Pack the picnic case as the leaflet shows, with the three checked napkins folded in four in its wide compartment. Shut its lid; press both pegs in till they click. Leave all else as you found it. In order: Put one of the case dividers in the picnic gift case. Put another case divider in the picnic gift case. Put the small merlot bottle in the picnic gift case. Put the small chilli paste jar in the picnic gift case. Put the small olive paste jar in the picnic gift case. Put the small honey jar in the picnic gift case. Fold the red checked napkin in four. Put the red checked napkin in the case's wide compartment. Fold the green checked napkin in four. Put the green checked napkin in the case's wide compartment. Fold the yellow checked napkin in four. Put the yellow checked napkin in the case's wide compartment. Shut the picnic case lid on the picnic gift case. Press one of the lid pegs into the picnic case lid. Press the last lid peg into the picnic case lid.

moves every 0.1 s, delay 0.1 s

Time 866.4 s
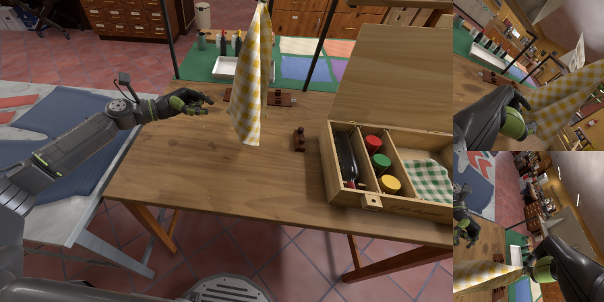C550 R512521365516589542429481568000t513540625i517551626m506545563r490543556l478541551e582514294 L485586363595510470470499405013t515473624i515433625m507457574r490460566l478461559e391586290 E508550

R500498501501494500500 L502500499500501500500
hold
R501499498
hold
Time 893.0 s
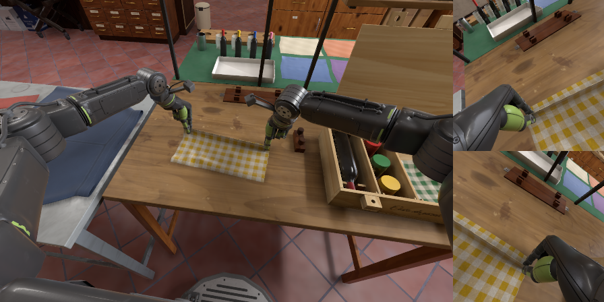C550 R532625365484595475524529593000t513540625i517551626m506545563r490543556l478541551e589558300 L464626383516593467476471407000t515460625i517449626m507455563r490457556l478458551e408564313 E508550

hold
hold
R501499498500500501500
Rt503512496i502489496m500499503r500499502l500500501 Lt501487495i502511495m500500503r500501502l501501501
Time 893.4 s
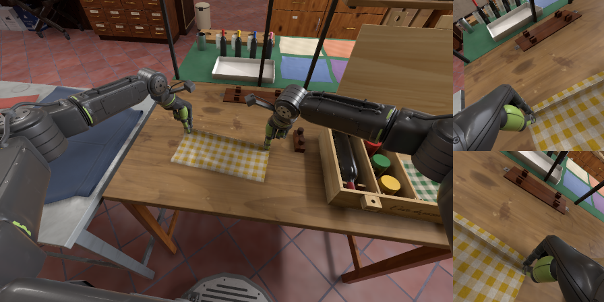C550 R532625365483595475524529593000t513540625i517551626m506545563r490543556l478541551e588558300 L464627383516593467476471407000t515460625i517449626m507455563r490457556l478458551e408565313 E508550

R501499499t502499498i500502499m500498507r500499504l500499503 Lt501499498i500497499m500501506r500501503l500501503
Rt501491500i498511500m500499507r499499506l500499505 Lt501508499i499489500m500501510r500502508l500502504
Rt502490500i498512500m500500506r500499505l500499504 Lt501510500i499489500m500501508r500501505
Rt501491500i498511500m500500506r500500502 Lt500510500i499490500l501502504
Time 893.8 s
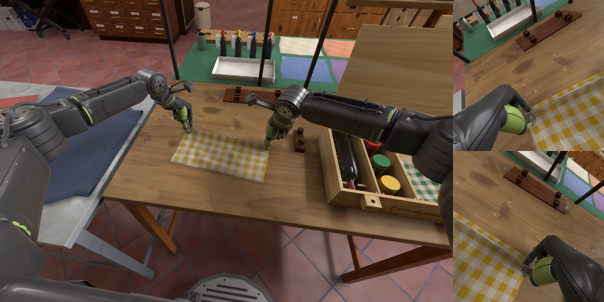C550 R532625365483595475524529593000t514536624i516557625m507543569r490541561l478540555e589558300 L464627383516593467476471407000t515463624i516442625m507457571r490459562l478460555e408565313 E508550

Rt500496500i499504500m500499503r500500502l500500502 Lt499505500i499496500m499500502r500500502
Rt500499500m500500502r500500502 Lt500501500i500499500l501501503
Lr500500502
Rr500500502l501500501 Lt500499500i500501500r500500502
Ll500499501
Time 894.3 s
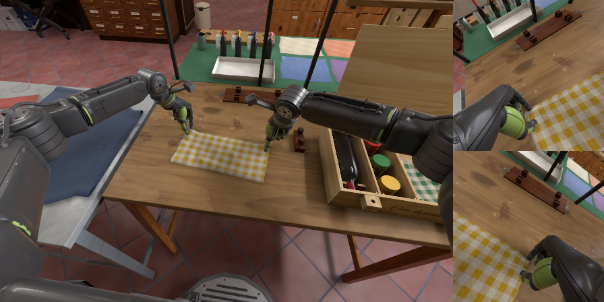C550 R532625365483595475524529593009t515530625i515564625m507543574r490541564l478540558e589558300 L464627383516593467476471407009t515470624i516436625m506457574r490460565l479462559e408564313 E508550

Rr500499501
Rr500499501l500499501
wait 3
R501499500
R501499501 L501498501
R501498502 L502497503
R502496503 L502496503
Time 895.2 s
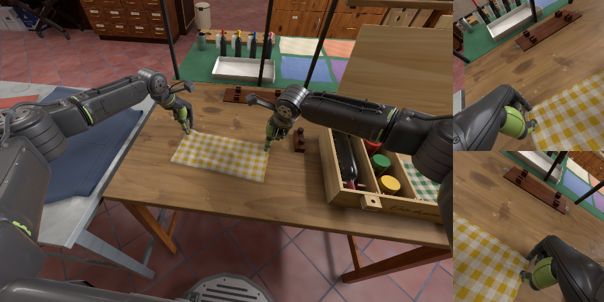C550 R532625366483595475524529593009t515530625i515564625m507543574r490540566l478539559e589558300 L464627383516593467476471407008t515470624i516437625m506457574r490460566l479461560e409565313 E508550

R502495504 L502495503
R502494504 L502494503
R501493504 L502494504
R501492504e495494503 L501492504
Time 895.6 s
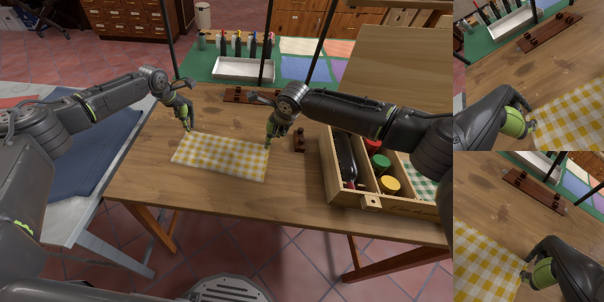C550 R533623368483595475523529593009t515530625i515564625m507543574r490540566l478539559e588558301 L465625385516593467476471407008t515470624i516437625m506457574r490460566l479461560e410564314 E508550

R501490504 L501490504
R501487504 L501487504
R501486503 L501486503
R501484503 L500485503
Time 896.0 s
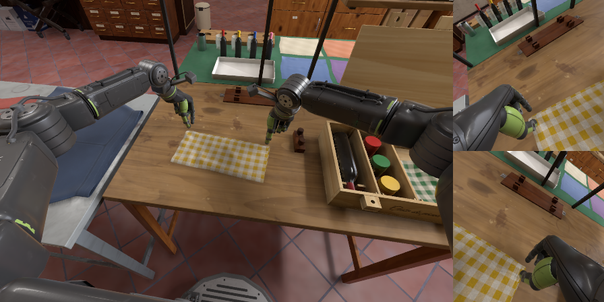C550 R533620370483595475524529593009t515530625i515564625m507543574r490540566l478539559e587555301 L465622388516593467476471407008t515470624i516437625m506457574r490460566l479461560e412563315 E508550

R501485501501498499500 L499485501500500499500
R500486499503496499500 L498485499501500497500
R500486496505494500500 L495485497503499495500
R500485493506493500500 L493485495503499493500
